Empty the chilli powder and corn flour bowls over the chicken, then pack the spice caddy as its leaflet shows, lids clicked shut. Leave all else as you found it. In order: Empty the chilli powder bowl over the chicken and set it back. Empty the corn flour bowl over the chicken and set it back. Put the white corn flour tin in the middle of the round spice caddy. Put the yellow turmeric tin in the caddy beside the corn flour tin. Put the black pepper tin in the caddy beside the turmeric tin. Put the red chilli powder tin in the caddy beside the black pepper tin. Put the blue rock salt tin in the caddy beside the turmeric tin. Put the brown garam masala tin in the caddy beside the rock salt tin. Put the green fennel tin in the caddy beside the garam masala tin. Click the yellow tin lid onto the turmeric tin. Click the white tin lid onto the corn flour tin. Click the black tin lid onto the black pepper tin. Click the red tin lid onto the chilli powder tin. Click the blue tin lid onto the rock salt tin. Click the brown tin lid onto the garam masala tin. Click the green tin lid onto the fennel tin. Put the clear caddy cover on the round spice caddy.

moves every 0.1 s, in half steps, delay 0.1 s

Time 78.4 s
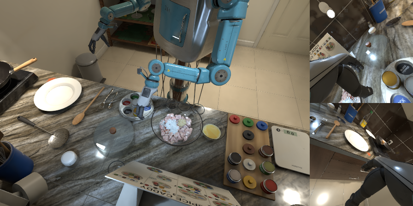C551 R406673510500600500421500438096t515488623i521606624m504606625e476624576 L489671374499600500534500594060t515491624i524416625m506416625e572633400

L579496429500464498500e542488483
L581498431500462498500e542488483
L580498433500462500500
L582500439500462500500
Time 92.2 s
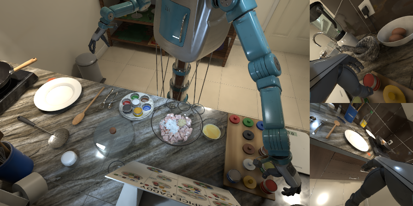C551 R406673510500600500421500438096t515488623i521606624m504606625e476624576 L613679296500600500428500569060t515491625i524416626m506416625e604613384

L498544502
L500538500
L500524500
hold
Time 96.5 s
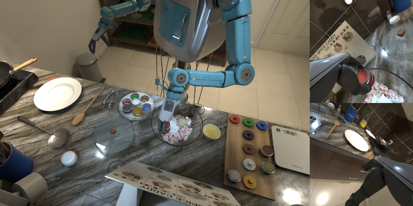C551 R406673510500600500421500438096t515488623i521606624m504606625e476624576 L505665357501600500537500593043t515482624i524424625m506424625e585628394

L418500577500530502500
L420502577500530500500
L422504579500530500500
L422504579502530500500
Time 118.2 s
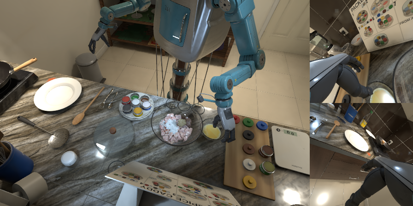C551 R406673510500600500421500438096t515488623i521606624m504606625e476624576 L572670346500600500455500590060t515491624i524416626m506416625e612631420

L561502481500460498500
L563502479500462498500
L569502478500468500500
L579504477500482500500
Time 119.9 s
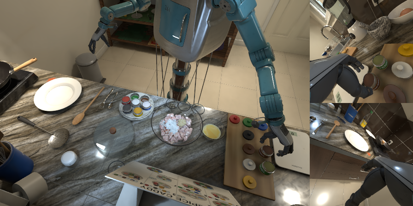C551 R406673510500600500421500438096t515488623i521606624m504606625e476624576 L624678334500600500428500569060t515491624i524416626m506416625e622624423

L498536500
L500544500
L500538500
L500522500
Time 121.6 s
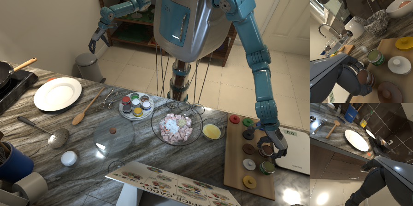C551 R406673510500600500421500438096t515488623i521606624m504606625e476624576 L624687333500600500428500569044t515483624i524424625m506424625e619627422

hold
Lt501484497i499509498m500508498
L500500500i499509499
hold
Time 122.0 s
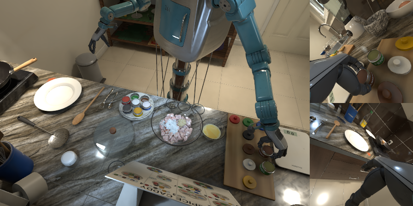C551 R406673510500600500421500438096t515488623i521606624m504606625e476624576 L624687333500600500428500569043t515482624i524425625m506424625e619627422

hold
L500488500
L496474500500502500500
L483454494500510500500
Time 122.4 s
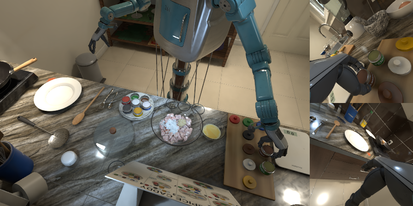C551 R406673510500600500421500438096t515488623i521606624m504606625e476624576 L623685333500600500428500570043t515482624i524425625m506424625e620626423

L463440488500520500500e523482493
L436438480500528500500e518482482
L416448480502534500500e507486473
L402460478502536500500e498490470
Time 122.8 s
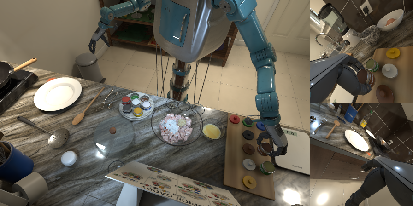C551 R406673510500600500421500438096t515488623i521606624m504606625e476624576 L611673330500600500443500582043t515482624i524425625m506424625e623623419

L397470482500538500500e492494467
L397478488500538502500e490496469
L398482494500538502500e489496471
L402486498500538502500
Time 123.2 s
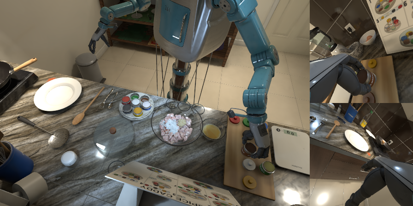C551 R406673510500600500421500438096t515488623i521606624m504606625e476624576 L590668327500600500467500594043t515482624i524425625m506424625e621622413

L401488502500538502500
L404490509500538500500
L406492513500538500500
L409494520500538500500
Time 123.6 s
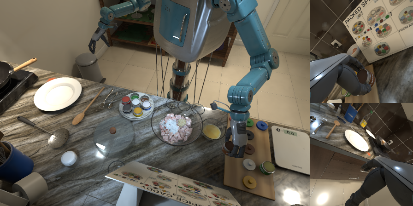C551 R406673510500600500421500438096t515488623i521606624m504606625e476624576 L569666329501600500495500600043t515482624i524425625m506424625e618622407

L410496526502538502500
L412498530502538502500
L416496532500538502500
L417498537500538502500e486496478
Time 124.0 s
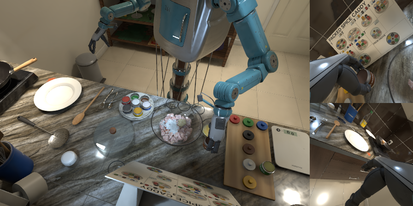C551 R406673510500600500421500438096t515488623i521606624m504606625e476624576 L551665335500600500522500597043t515482624i524425625m506424625e614622403

L419498541500538500500
L422498545500538500500
L426500550502538502500
L427500554502538502500
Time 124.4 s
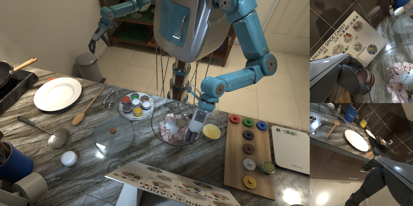C551 R406673510500600500421500438096t515488623i521606624m504606625e476624576 L534665344500600500548500587043t515482624i524425625m506424625e611622399

L429500558500538500500
L432500561500538500500
L436498565502538502500
L437498569502538502500
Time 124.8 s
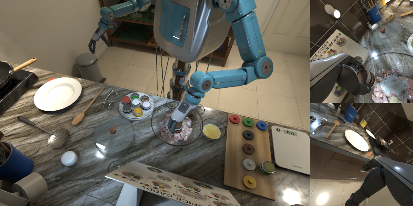C551 R406673510500600500421500438096t515488623i521606624m504606625e476624576 L519665357500600500571500571043t515482624i524425625m506424625e606623397

L439500569500538500500
L441500574500538500500
L443500576502538500500
L444500580502538500500
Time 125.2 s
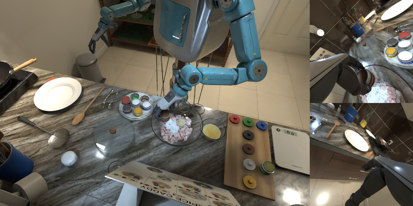C551 R406673510500600500421500438096t515488623i521606624m504606625e476624576 L507665372501600500588500548043t515482624i524425625m506424625e599625395

L444500582500538502500
L446500586500538502500
L447504590502538500500
L449508595502538500500
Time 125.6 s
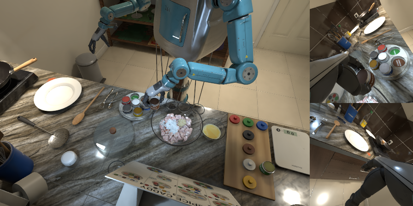C551 R406673510500600500421500438096t515488623i521606624m504606625e476624576 L495665390500600500597500522043t515482624i524425625m506424625e590629396

L451514595500536500500
L455522593500534500500
L460532586502532500500
L473538561502526502500
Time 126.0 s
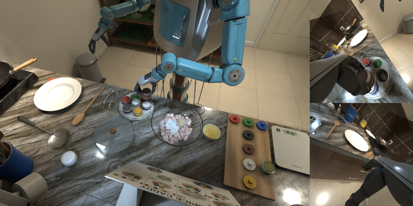C551 R406673510500600500421500438096t515488623i521606624m504606625e476624576 L485670410501600500600499497043t515482624i524425625m506424625e580633400

L486540535502518502500
L494526513
L500508504500502500500
L500500500t502484498m500507499
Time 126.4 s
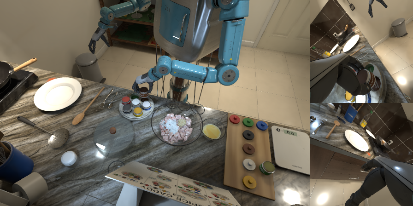C551 R406673510500600500421500438096t515488623i521606624m504606625e476624576 L483676414500600500599500489043t515482624i524425625m506424625e578634401

L500500500
hold
hold
L500520498
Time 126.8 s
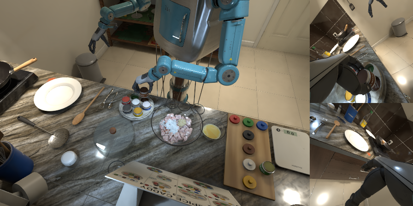C551 R406673510500600500421500438096t515488623i521606624m504606625e476624576 L483676414500600500599500489043t515482625i524424625m506424625e578634401

L500540498
L500546500
L500540500
L500536500
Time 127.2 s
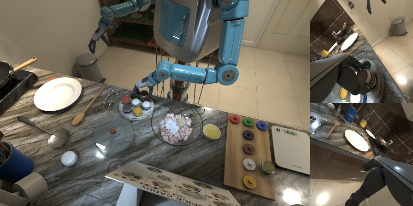C551 R406673510500600500421500438096t515488623i521606624m504606625e476624576 L483684414500600500599500489043t515482625i524424625m506424625e578635403

L500530500
L500518500
hold
hold
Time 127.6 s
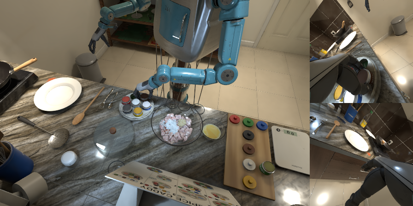C551 R406673510500600500421500438096t515488623i521606624m504606625e476624576 L483688414500600500599500489044t515483625i524424626m506424625e578635404

Lt501488498i499507499m500505499
L500500500t500496500i500502500m500502500
Lt500501500i500499500m500499500
Lt500501500i500499500m500499500
Lt500502500i500498500m500498500
Lt500502500i500498500m500497500
Lt500502500i500497500
L500486500i500498500
L500464500
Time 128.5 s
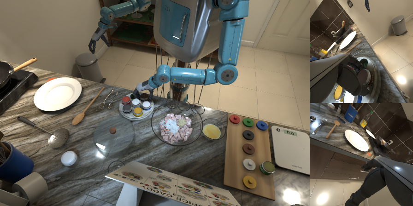C551 R406673510500600500421500438096t515488623i521606624m504606625e476624576 L483687414500600500599500489051t515486625i525420626m506420625e578635404

L508446487500492500500t500505500i499495500m500495500
L518440466500478500500
L530448447500466500500
L538462436500462500500
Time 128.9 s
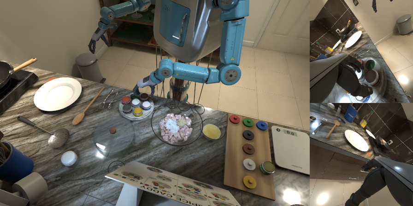C551 R406673510500600500421500438096t515488623i521606624m504606625e476624576 L487676408500600500600500503060t515490625i524416626m506416625e583634402

L540476430500462500500
L540484430500462500500
L540488434500462498500
L542492436500462498500
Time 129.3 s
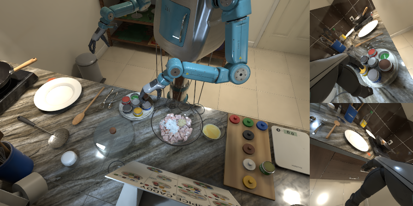C551 R406673510500600500421500438096t515488623i521606624m504606625e476624576 L495672394500600501595500530060t515491625i524416626m506416625e591632402

L541494438498462500500
L541496438498460500500
L541496440500462500500
L543498443500462500500
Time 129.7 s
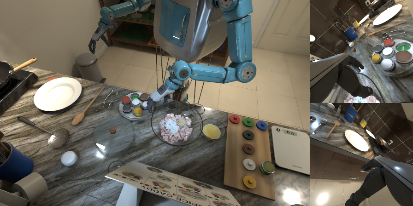C551 R406673510500600500421500438096t515488623i521606624m504606625e476624576 L504670381500600501583500556060t515491625i524416626m506416625e596631403

L543498445498462498500
L543500447498462498500
L543500447500462500500
L545500447500460500500
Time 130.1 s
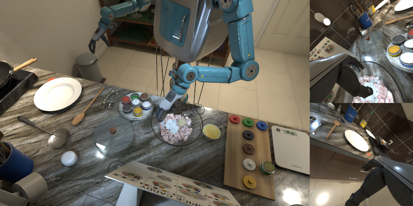C551 R406673510500600500421500438096t515488623i521606624m504606625e476624576 L513670369500600501564500577060t515491625i524416626m506416625e600631406

L545500447500460500500
L544500449498462498500
L546500449498462498500
L548500451500462500500
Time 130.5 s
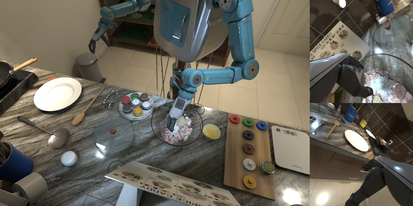C551 R406673510500600500421500438096t515488623i521606624m504606625e476624576 L523670358500600500540500592060t515491625i524416625m506416625e600632408

L550500452500462500500
L552500454498462498500
L552500454498462498500
L552500454500462500500
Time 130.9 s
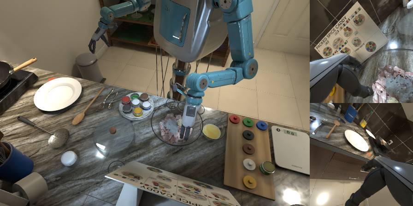C551 R406673510500600500421500438096t515488623i521606624m504606625e476624576 L534670348500600500513500599060t515491625i524416625m506416625e600633409

L556500454500462500500e498498496
L558500454498462500500e499498494
L559500457498462498500e497500494
L563500459500462498500e496500496
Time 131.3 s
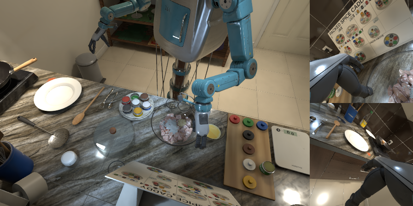C551 R406673510500600500421500438096t515488623i521606624m504606625e476624576 L546670339500600500485500599060t515491625i524416625m506416625e600633408

L567500458500462500500e497498494
L569500458500460500500e497496492
L571502460500462500500
L577502461498464498500
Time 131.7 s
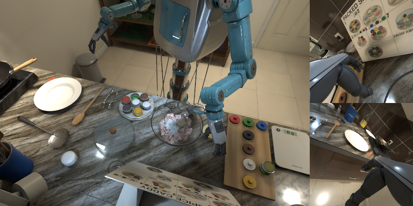C551 R406673510500600500421500438096t515488623i521606624m504606625e476624576 L561670330499600501458499591060t515491625i524416625m506416625e599632407

L585502460498468498500
L596502457500468500500
L603502460500476500500
L605504466
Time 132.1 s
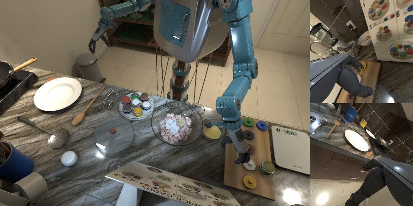C551 R406673510500600500421500438096t515488623i521606624m504606625e476624576 L581671321499600501439499579060t515491625i524416625m506416625e602630405

L606506472e550476500
L609508477
L609510481
L606516486
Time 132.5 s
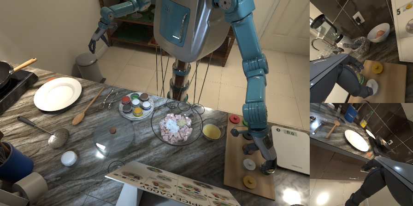C551 R406673510500600500421500438096t515488623i521606624m504606625e476624576 L604673316500600500438499579060t515491625i524416625m506416625e612625406

L590522490
L563528495500498498500
L534524498
L512512499
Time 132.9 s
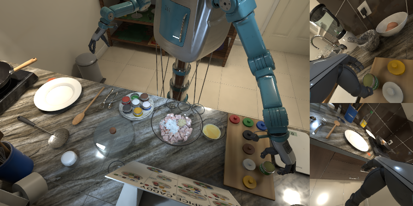C551 R406673510500600500421500438096t515488623i521606624m504606625e476624576 L618678315500600501438499578060t515491625i524416625m506416625e615623406

hold
L500500502
hold
hold
